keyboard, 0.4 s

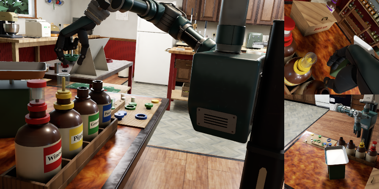R -204 119 803, 0 100 0, -98 0 -18, 26, tips 15 27 124, 24 69 125, 6 68 125, -10 40 64, -21 39 57. Base. Camera 1202, 2 25 97, 100 -7 0

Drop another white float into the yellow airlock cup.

> d20 f22 w92 e6 z7 ring 0 0 1 little 0 1 3
